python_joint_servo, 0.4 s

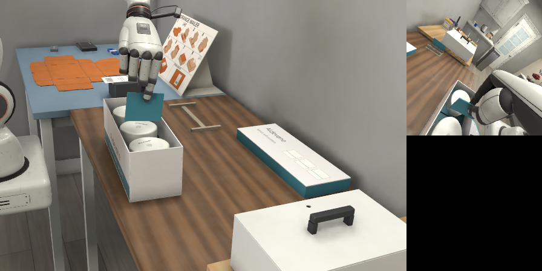R joints -19 0 112 -69 112 84, 450 -5 240, -11 -4 -99, -13 -99 5, 0, tips 21 56 176, 23 75 178, 9 64 89, -14 61 79, -31 60 72. Torso joints 472. Base. Camera 116 -1153 655, 37 84 -41, 92 -38 5
arm.servo_j([-0.325, 0.005, 1.958, -1.212, 1.957, 1.459])
arm.gripper.move(0.000)
arm.move_thumb(0.021, 0.056, 0.176)
arm.move_index(0.023, 0.075, 0.178)
arm.move_middle(0.009, 0.064, 0.089)
arm.move_ring(-0.014, 0.061, 0.079)
arm.move_little(-0.031, 0.060, 0.072)
torso.move(0.472)
base.move(0.000, 0.000, 0.000)

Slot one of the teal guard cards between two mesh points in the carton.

arm.servo_j([-0.325, 0.081, 2.030, -1.137, 1.804, 1.627])
arm.move_thumb(0.022, 0.069, 0.172)
arm.move_index(0.025, 0.061, 0.173)
arm.move_ring(-0.015, 0.061, 0.079)
